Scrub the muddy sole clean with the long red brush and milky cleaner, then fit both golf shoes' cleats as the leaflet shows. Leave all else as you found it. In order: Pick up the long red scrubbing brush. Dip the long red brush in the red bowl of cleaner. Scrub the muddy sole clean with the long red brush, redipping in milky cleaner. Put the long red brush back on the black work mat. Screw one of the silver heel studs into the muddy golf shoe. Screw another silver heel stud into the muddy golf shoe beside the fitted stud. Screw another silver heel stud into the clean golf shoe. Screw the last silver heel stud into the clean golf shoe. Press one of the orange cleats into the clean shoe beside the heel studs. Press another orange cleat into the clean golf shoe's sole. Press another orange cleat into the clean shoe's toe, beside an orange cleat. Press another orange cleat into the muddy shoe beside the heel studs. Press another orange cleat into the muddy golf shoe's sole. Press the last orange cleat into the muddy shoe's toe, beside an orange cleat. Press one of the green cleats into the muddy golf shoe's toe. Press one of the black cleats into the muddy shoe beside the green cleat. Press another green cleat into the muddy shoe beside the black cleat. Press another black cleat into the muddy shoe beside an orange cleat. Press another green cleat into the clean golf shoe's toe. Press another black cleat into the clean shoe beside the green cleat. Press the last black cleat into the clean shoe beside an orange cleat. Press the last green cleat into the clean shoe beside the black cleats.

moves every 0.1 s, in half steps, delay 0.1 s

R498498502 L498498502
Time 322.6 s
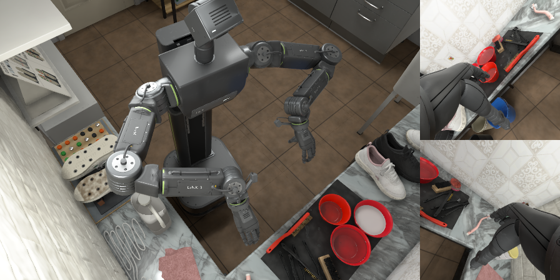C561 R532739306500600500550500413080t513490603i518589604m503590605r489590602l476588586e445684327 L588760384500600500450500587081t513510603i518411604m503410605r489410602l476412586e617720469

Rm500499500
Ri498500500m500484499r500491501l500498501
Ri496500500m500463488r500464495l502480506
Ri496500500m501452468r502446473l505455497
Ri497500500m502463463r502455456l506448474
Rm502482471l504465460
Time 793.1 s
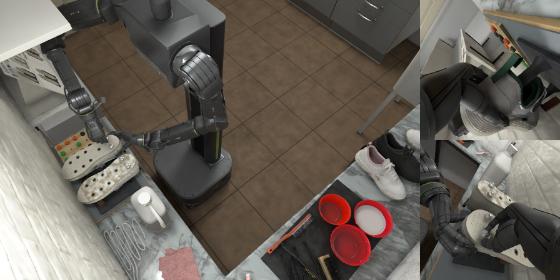C561 R391772402505600504541502409006t512525604i513551605m506537560r492533554l482533548e350690478 L394787401422493437563500422066t513507604i518431606m504427606r490426603l478429592e508751416

Rt501496500i499505500
Rt498497500i502504500
Rt492499500i507501500
Rt488503500i512497500
Rt488506500i512494500
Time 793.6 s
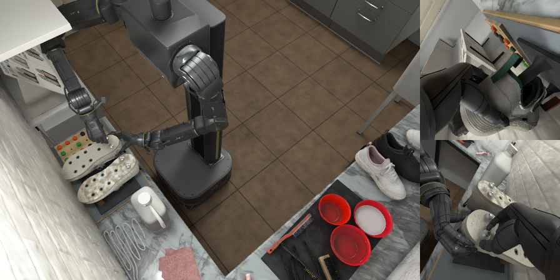C561 R391772402505600504541502409012t508521605i517556605m506537560r492533555l482533548e350690478 L394787401422493437563500422066t513507604i518431606m504427606r490426603l478429592e508751416

Rt494508499i506493499
Rt503510499i499490498
Rt509513498i493487496
Rt510512498i493487496
Rt511507499i495491497
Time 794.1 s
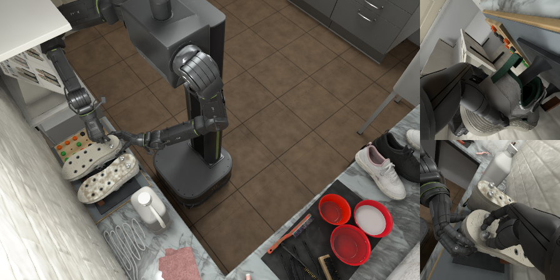C561 R391772402505600504541502409000t502530604i523547604m506537560r492533555l482533548e350690478 L394787401422493437563500422066t513507604i518431606m504427606r490426603l478429592e508751416

Ri495492497
Rt511508498i495492496
Rt511509497
R502500502t511511496i495490495
Rt511512496
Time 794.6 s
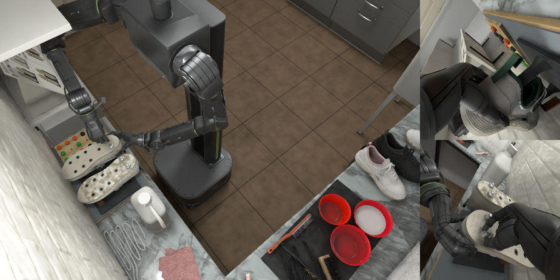C561 R391772402505600504541502409003t505527604i520549605m506537560r492533555l482533548e350690478 L394787401422493437563500422066t513507604i518431606m504427606r490426603l478429592e508751416

Ri496489495
R502500500500500500500t511513496
Ri500489496
Rt507498500i498504500
Rt507495500i498506500
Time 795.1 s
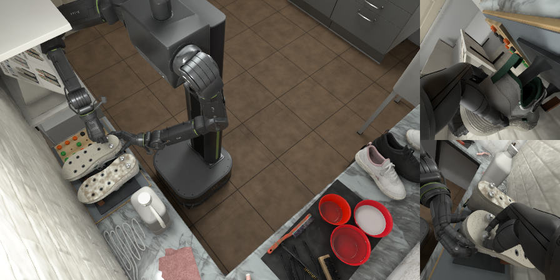C561 R392772402505600504541502409005t507525604i514550605m506537560r492533555l482533548e350690478 L394787401422493438563500422066t513507604i518431606m504427606r490425603l478429592e508751416

Rt505495500i499506500
R502498502t497498500i505503500
Rt490502500i510499500 Lt498467502l500503501
Rt487506500i512495500
Rt491507500i508493500
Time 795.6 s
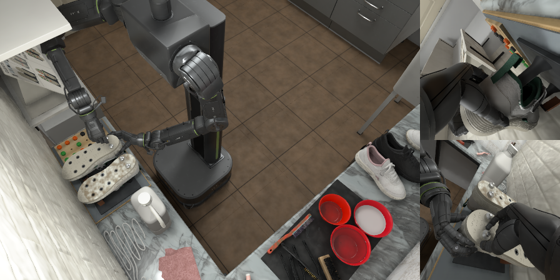C561 R391772402505600504541502409011t506522604i520555605m506537560r492533555l482533548e350690478 L394787401422493438563500422066t513507604i518431606m504427606r490425603l477429592e508751416

Rt499509500i502491499
Rt507512499i496488497
Rt511514498i493487496 Lt498467502l501502500
Rt513510499i494490497
hold
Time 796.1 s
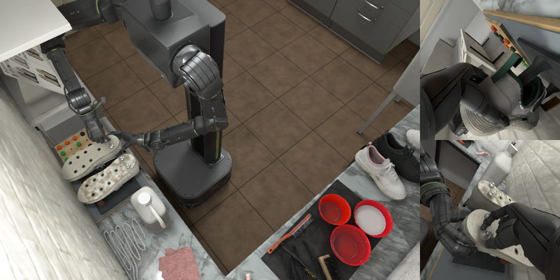C561 R391772402505600504541502409003t502527605i524547605m506537560r492533555l482533548e350690478 L395787401422493437563500422066t514507604i518431606m504427606r490426603l478429592e508751416

Rt511511498i495491496
Rt512512497i495491495
Rt512512496i494491495
Rt514513496
Rt514514496i495490496
Rt513515496
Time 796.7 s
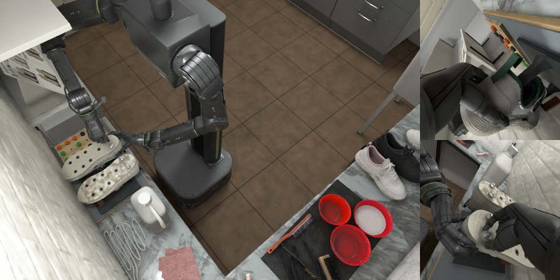C561 R392772403505600504541502409006t506524605i518549604m506537560r492533555l482533548e350690478 L394787401422493438563500422066t513507604i518431606m504427606r490426603l478429592e508751416

Rt509516495
Rt505514496i499492497
Rt503504498i498499499
Rt503497499i497507500
Rt503496499i498507500
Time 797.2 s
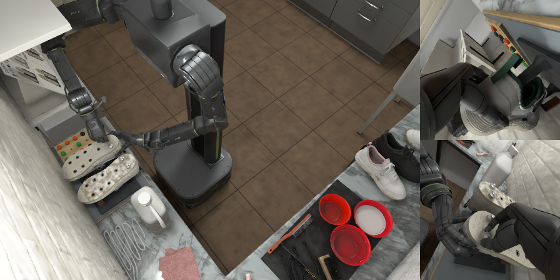C561 R392772403505600504541502409008t512524604i514551605m506537560r492533555l482533548e350690478 L394787401422493438563500422066t513507604i518431606m504427606r490425603l478429592e508751416

Rt501497500
hold
Rt499499500
Rt499500500
Rm500500501
Ri500501501m500500502r500500501l500500501
hold
Rt500499501i500503501l500500501
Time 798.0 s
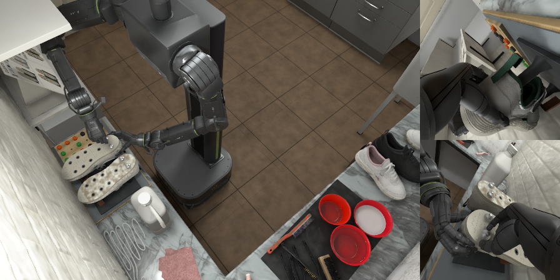C561 R391772402505600504541502409014t512520605i513558606m506537562r492533555l482533549e350690478 L394787401422493437563500422066t513507604i518431606m504427606r490425603l478429592e508751416

Rt500499500m500500501l500500501
R504500502t500503500i500497500
Rt500506500i500495500
Rt500505500i500494500
Rt500504500i500494500
Rt500499500i500494500
Rt500501499i500497499
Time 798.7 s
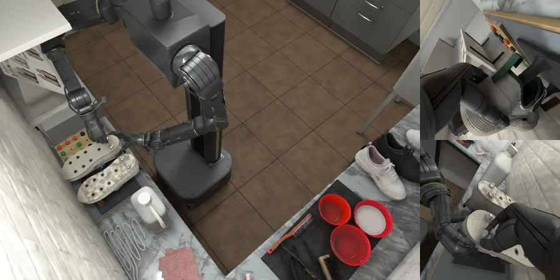C561 R392772402505600504541502409008t512524605i513553606m506537562r492533555l482533550e350690478 L394787401422493437563500422066t514507604i518431606m504427606r490425603l478429592e508751416

Rt501514496i502485495m500500499r500501499l500500499 Lt499467502i499519497l499503501
Rt503527489i505475488m500500497r500500498l500500498
R502500502500504500500t504533484i506469482r500500497
R504500502500516500500t504532485m500500497l501500498 Lr500505500l500502500
R504500502502528500500i507469482m500500497r500500498l501500498
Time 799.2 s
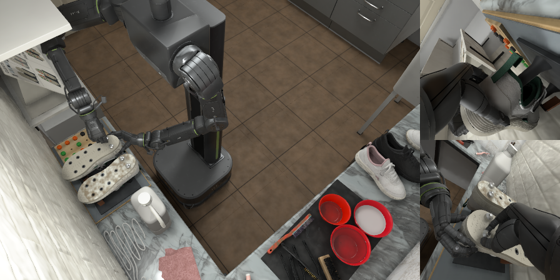C561 R392772402505600504538502408005t513527604i514551605m506537559r492533553l482533548e350691479 L395787401422493437563500422066t514507604i517431606m504427606r490426603l477429592e508751416

R504500502502536502500r500500498
R502498500502540502500m500500497r500500498l500500498
R502498500502542502500
R500500500500544502500t508532484i506470483m500500497r500500498l500500498
R500500500500542502500
